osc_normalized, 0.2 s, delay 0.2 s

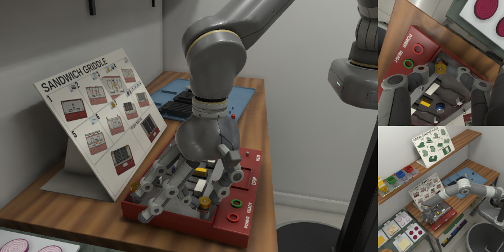R 469 527 939, 0 1 -100, 86 51 0, 19, tips 0 -23 175, 30 119 162, 0 20 177, -30 121 160. Base. Camera 403 980 1301, 20 -89 -42, -97 -23 3

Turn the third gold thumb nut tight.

[-0.002, -0.003, 0.001, -0.001, 0.000, -0.341, 0.97, 0.000, 0.024, -0.019, 0.000, -0.016, 0.011, 0.000, -0.033, -0.028, 0.000, -0.031, 0.021, 0.000, 0.000, 0.000]
